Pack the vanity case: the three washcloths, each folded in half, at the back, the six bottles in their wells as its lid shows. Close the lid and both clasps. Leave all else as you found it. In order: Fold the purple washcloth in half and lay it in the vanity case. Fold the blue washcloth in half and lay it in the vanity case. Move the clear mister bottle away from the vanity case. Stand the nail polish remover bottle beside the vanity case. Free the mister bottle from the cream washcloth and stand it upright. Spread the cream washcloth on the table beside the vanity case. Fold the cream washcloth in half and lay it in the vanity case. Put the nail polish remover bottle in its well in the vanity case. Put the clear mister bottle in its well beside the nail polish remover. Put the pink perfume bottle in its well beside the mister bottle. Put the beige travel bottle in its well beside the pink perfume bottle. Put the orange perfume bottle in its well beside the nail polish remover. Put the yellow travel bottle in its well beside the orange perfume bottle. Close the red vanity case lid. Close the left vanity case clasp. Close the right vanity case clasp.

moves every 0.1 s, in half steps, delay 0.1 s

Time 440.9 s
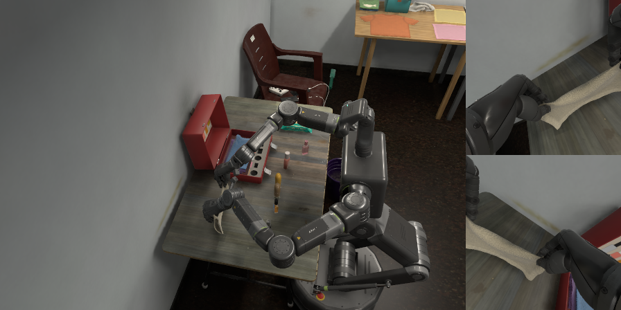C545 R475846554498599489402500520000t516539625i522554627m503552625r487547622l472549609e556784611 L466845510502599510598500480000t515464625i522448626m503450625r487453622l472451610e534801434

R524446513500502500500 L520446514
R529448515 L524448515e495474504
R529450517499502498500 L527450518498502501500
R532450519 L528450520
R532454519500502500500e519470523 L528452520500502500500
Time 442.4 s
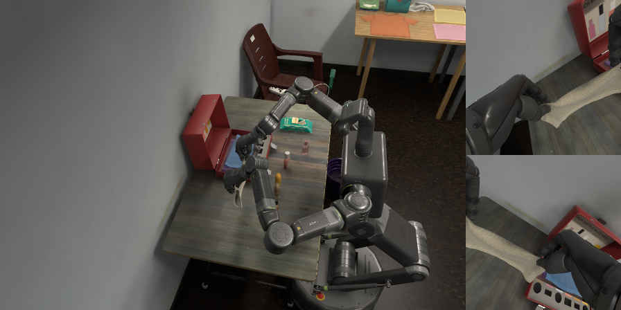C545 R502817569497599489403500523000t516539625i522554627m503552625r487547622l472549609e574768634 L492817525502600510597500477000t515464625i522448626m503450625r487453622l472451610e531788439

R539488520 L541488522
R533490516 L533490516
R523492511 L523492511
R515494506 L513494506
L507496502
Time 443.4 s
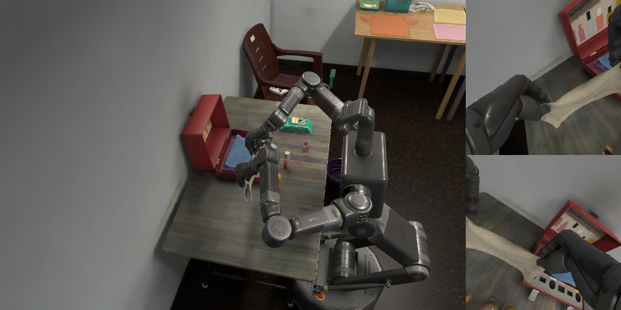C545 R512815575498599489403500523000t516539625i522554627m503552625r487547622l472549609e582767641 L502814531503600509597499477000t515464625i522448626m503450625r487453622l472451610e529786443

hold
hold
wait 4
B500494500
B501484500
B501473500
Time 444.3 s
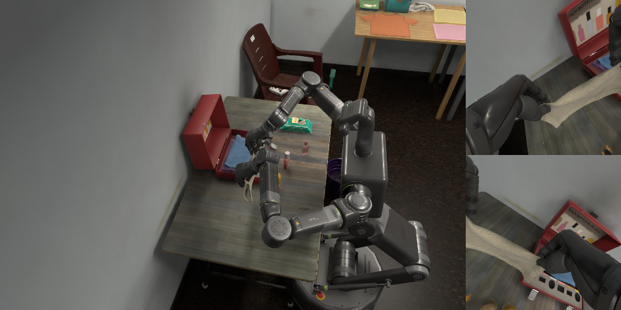C545 R513815575498599490403501523000t516539625i522554627m503552625r487547622l472549609e582767642 L502814531503599510597499477000t515464625i522448626m503450625r487453622l472451610e529786444

B501463500
B501454500
B502447500
B502441500
B502438500
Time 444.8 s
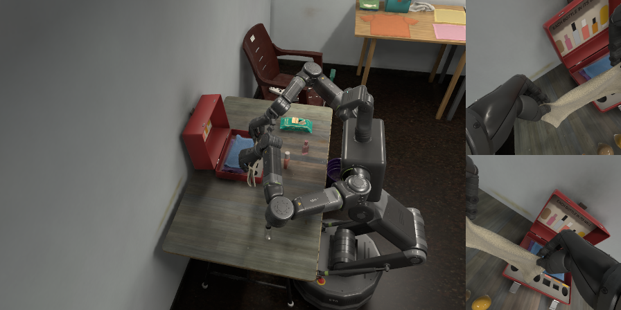C545 R518815603498599489403501523000t516539625i522554627m503552625r487547622l472549609e588767669 L508814559503600510597499477000t515464625i522448626m503450625r487453622l472451610e535785472

B502437500
B502438500
B502441501
B502447501
B502455500
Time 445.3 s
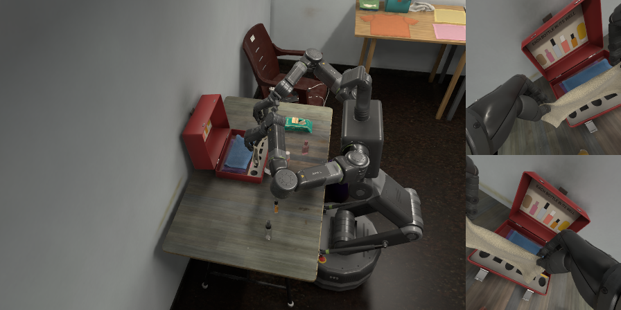C545 R524815633498599489403500523000t516539625i522554627m503552625r487547622l472549609e593767695 L514814589503600509597499477000t515464625i522448626m503450625r487453622l472451610e540786498

B501463500
B501473500
B500483500
hold
L501498496
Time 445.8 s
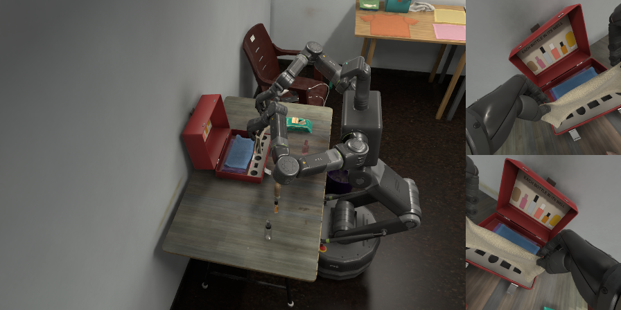C545 R527815648498599489403501523000t516539625i522554627m503552625r487547622l472549609e596767713 L517814604503600509597499477000t515464625i522448626m503450625r487453622l472451610e544786516

hold
hold
hold
hold
hold
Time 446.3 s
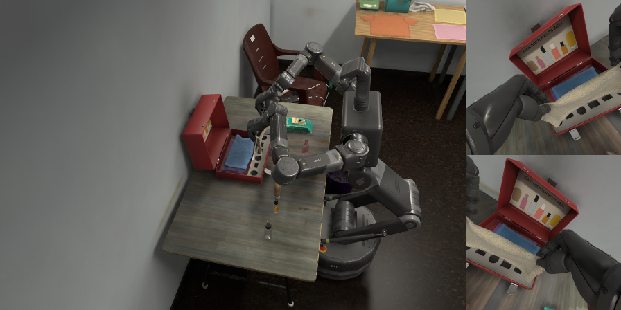C545 R527815647498599489403501523000t516539625i522554627m503552625r487547622l472549609e596767713 L516814603503600509597499477000t515464625i522448626m503450625r487453622l472451610e544786516

hold
hold
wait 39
R502500499 L502500499
R502504499 L502504499
R504510499 L504510499
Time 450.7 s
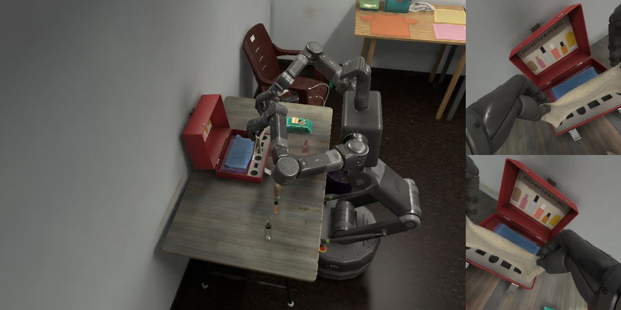C545 R527815647498599489403500523000t516539625i522554627m503552625r487547622l472549609e596767713 L516814603503600509597499477000t515464625i522448626m503450625r487453622l472451610e544786516

R504514499 L504514499
R504520499 L504520499
R504524499 L504526499
R503528497502500499500 L504530499
R503528497 L503530497
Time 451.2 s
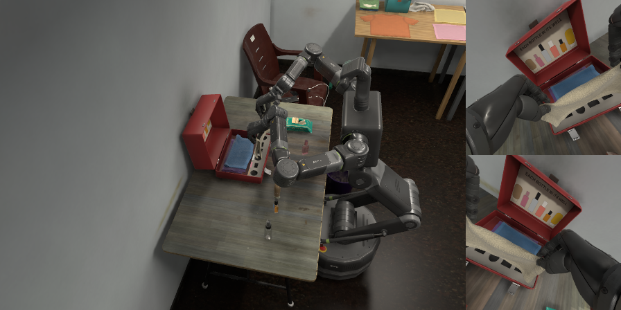C545 R527821647498599489403501523000t516539625i522554627m503552625r487547622l472549609e595770713 L517820603503600509597499477000t515464625i522448626m503450625r487453622l472451610e544789515

R503528497 L503530497
R504528499 L504528499
R504528499501500502500 L506530500498500501500
R504530499 L504530499
R504530499e494506496 L504528499
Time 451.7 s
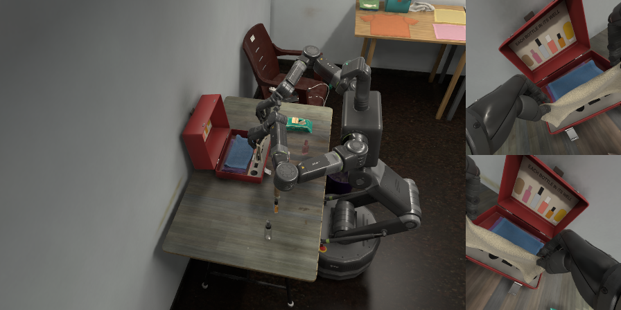C545 R528828646498600490403500523000t516539625i522554627m503552625r487547622l472549609e594773714 L517828603503600509597499477000t515464625i522448626m503450625r487453622l472451610e544793514

R504528499502500499500e495506498 L502528499
R501526497 L500528500
R497526499 L497528499
R494528502 L494528500
R491524503 L489524504501500502500
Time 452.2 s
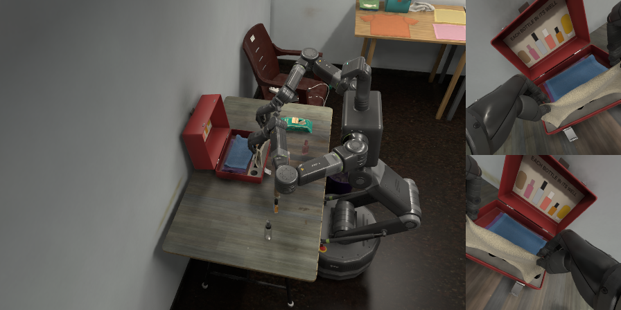C545 R527837646498600491403500523000t516539625i522554627m503552625r487547622l472549609e592777713 L517837603503600508597499477000t515464625i522448626m503450625r487453622l472451610e545798514

R484520503 L487522505
R482520504 L484520503
R482520504 L480520505e498504505
R480520505 L480520505
R479520505 L479518505
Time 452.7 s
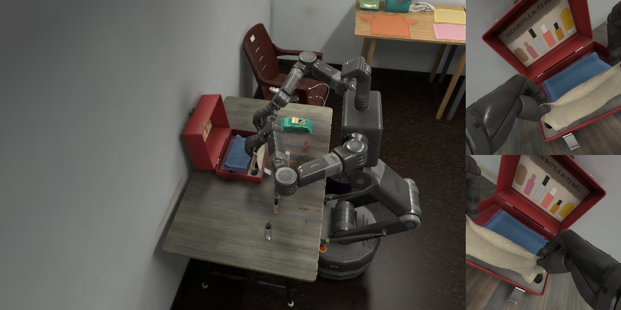C545 R523843647498600491403500523000t516539625i522554627m503552625r487547622l472549609e591780712 L513843604502600509597500477000t515464625i522448626m503450625r487453622l472451610e545800515

R479520505e491506493 L480520505
R479518505 L479520505500500500500
R479516505500500500500 L478518503499500498500
R479518505499500498500 L479516505499502498500
R477518506499500496500 L477516506499502498500
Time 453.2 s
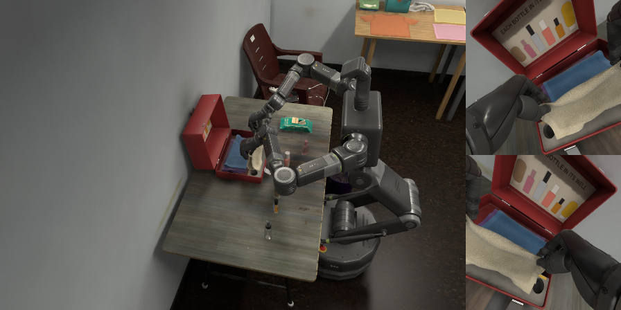C545 R516849649499600491403501523000t516539625i522554627m503552625r487547622l472549609e588784710 L506849605503600508597499477000t515464625i522448626m503450625r487453622l472451610e544803517

R477516506 L477516506499500498500
R477514506499500498500 L476516504499500498500
R477516506 L477516506499500498500
R476516504499500498500 L477516506499500496500
R476514504499500496500 L477516506
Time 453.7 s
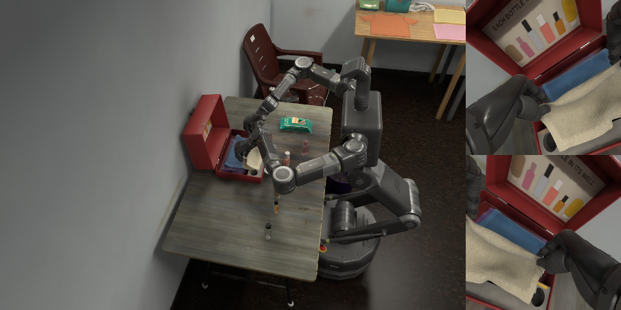C545 R510854651501600491403503523000t516539625i522554627m503552625r487547622l472549609e585787707 L499854607506600507597496476000t515464625i522448626m503450625r487453622l472451610e543805521

R477514506 L475514507501500497500
R475514507499500498500 L474514505501500497500
R475514507501500496500 L475514507499500496500
R475512507501500496500e485504482 L475512507499500496500
R475512507499500496500e482504479 L474512505499500496500
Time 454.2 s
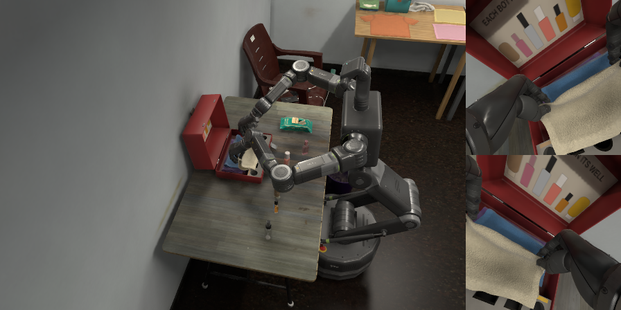C545 R503859652505599490403507523000t516539625i522554627m503552625r487547622l472549609e581789703 L492859609509599507597492476000t515464625i522448626m503450625r487453622l472451610e542807526

R475512507499500496500 L477512506
R475514507 L475512507499500498500e496498525
R475514507499500498500 L475514507499500496500
R475512507499500496500 L474512505499500496500
R476514504 L477514506
